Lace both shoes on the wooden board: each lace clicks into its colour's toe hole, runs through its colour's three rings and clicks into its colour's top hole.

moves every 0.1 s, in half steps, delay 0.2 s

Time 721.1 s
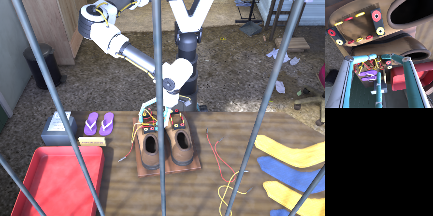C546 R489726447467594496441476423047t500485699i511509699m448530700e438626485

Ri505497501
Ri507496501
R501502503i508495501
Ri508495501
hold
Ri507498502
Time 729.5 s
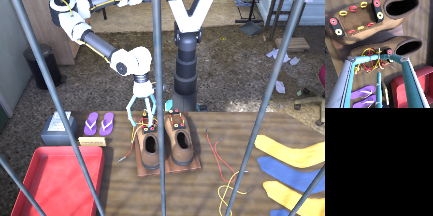C546 R482727449508595471436483425040t500489698i508504698m448530700e404631515

hold
R506496500500494500500
R511496500498486499500
R514496497498480499500
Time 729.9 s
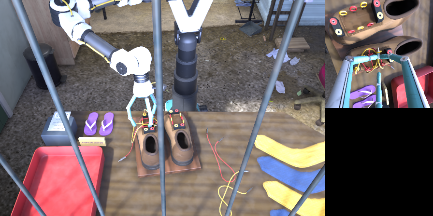C546 R482727449509595471436483425040t500489697i508503698m448530700e404631515

R514498497498480499500
R510496497500486500500
hold
hold
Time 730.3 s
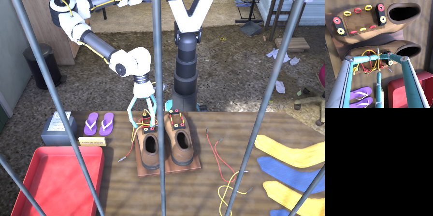C546 R484727448512595471444483419040t500489697i509503698m448530700e404631515

hold
hold
Rt500491505i510506500
Rt500490505i509505499
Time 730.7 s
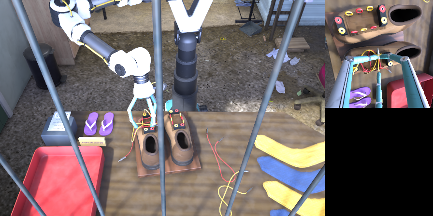C546 R484726448512595472445483418040t500489697i509503698m448530700e404631515

Rt500487505i508505498
R506500502t500485504i510508500
Rt500483503i511509503
Ri509510505
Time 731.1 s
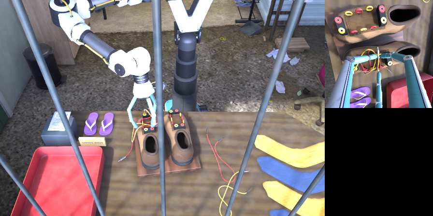C546 R484726448512595472445483418046t500486700i514505695m448530700e404631515

hold
hold
Rt500499499i501504504
R507502505500500500500t500498499i498505504
Rt500497499i498506504
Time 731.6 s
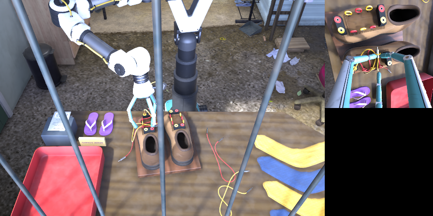C546 R484726448512595471445482418046t500486700i513504696m448530700e404631515

Rt500494501i502507504
R504500501t500491502i506508503
Rt500489504i509508501
R503494503
R500486506t500498502i504501499
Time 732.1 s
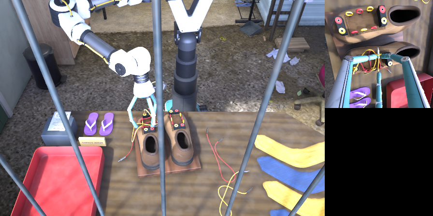C546 R484726448512595471445482418045t500487698i511506699m448530700e404631515

R503478508502498505500t500496502i507501499
R508472507503498514500i508501500
R518476505507496526500t500499500i505501500
R529484498511494539500t500501499i498501501e570468418
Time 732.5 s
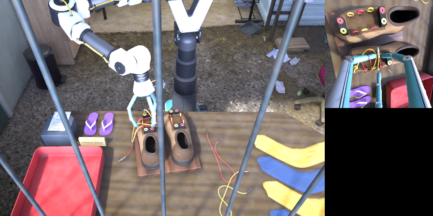C546 R484723449510596472447482418052t500483701i518507698m448530700e405630514

R534490494514492546500t500502499i495500501e596466396
R539494494517490550500i495500501e615466390
R536496495518490548500
R534498496517492545500
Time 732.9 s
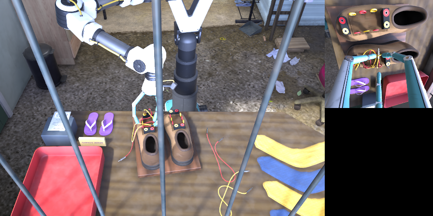C546 R487722448488597479455476414049t500484700i515507699m448530700e419625499

R525498497514494536500
R515498499
hold
R500498504
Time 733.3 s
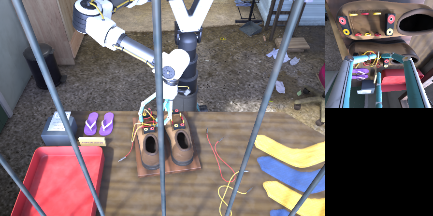C546 R491722448468594486464475410048t500484700i514508699m448530700e435622487

hold
hold
R502504501500510506500
R502512501499520513500
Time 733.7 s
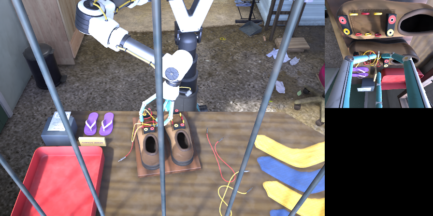C546 R490722448467594487465475410048t500484700i514508699m448530700e436622487

R502518501498524516500
R501522498498524516500
R498520499498516512500
R497516501
